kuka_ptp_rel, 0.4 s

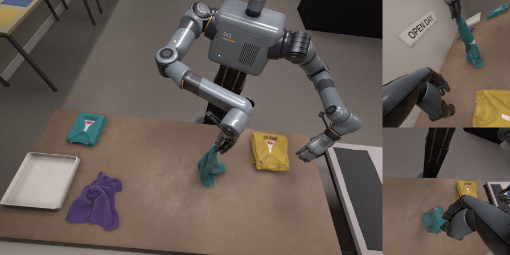R joints 81 22 -67 85 91 -92 -77, 537 73 388, 42 -20 -88, -79 40 -47, 0, tips 17 45 121, 25 59 125, 6 58 124, -13 52 121. L joints -37 43 35 128 77 -72 -32, 341 468 308, 0 0 -100, -89 45 0, 31, tips 17 -23 124, 26 -70 125, 6 -71 124, -15 -71 121. Torso joints 871. Base. Camera 877 40 1085, -48 -13 -87, -39 92 7

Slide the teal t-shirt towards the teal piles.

R: PTP_REL {A1 -6.71, A2 6.75, A3 -1.59, A4 5.11, A5 -2.38, A6 2.93, A7 -3.65}
L: PTP_REL {A1 0.00, A2 -0.01, A3 0.05, A4 -0.09, A5 0.08, A6 -0.01, A7 -0.11}
L: GRIP(30.9)
